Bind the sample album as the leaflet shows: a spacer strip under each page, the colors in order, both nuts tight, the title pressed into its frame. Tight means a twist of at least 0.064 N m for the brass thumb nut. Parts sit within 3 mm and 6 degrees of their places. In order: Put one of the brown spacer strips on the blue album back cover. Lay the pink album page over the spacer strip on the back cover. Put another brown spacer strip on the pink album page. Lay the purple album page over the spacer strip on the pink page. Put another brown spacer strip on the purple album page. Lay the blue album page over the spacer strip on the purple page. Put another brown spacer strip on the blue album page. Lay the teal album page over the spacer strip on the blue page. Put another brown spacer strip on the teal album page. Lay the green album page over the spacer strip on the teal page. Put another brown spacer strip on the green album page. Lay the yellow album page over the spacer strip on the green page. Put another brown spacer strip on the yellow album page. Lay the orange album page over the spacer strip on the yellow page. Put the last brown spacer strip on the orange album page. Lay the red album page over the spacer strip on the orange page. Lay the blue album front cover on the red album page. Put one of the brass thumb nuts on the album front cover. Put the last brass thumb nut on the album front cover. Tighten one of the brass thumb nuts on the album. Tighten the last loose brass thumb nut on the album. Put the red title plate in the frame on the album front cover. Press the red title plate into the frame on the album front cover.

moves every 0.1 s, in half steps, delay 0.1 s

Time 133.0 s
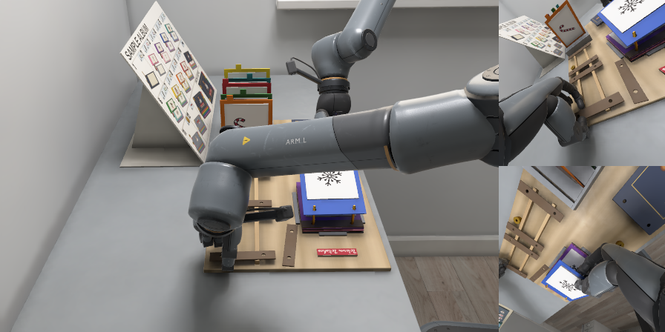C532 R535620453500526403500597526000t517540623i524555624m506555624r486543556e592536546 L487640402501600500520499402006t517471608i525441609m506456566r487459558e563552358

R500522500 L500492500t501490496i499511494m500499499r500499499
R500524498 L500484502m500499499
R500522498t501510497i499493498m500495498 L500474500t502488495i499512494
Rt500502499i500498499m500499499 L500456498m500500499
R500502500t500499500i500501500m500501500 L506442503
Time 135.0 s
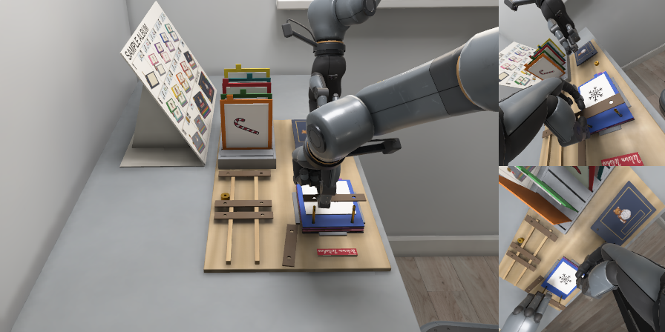C532 R532608469500546411500589546000t517542621i525558624m506557623r487540564e598525551 L527626425502600500520500402006t516471608i525442610m506455564r486457557e570526342

R485472533536500500500t500495501m500502501
R485470531538500500500t500497501
R485472531538500500500
R483472530538500500500
R483472532536500500500
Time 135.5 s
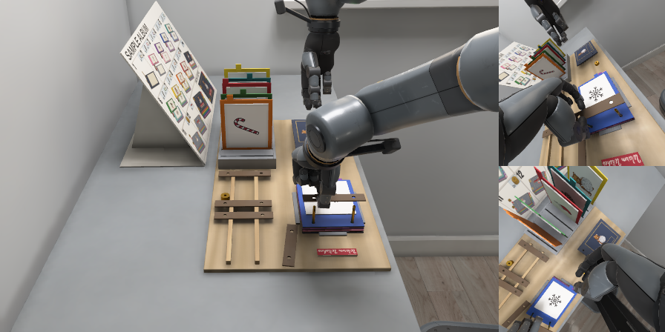C532 R528601479499573432500568573010t517534624i525560624m506560625r487540566e595515546 L527626425502600500520500402006t516471608i525442610m506455564r486457557e570526342

R483472532536500500500
R483474532538500500500
R479476532538500500500e475476465
R470478535536500500500
R462480542538500500500
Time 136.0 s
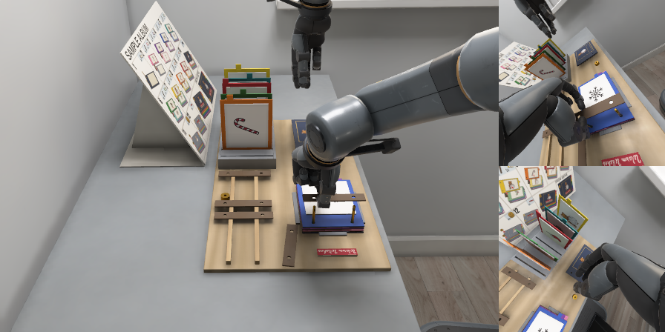C532 R522594489499592460500540592010t517534624i525560624m506560625r487540566e590509539 L527626425502600500520500402006t516471608i525442610m506455564r486457557e570526342

R451486547538500500500
R438494554536500500500
R428500559534500499500
R422502560532500499500e459522446
R426508557530500501500e461526444
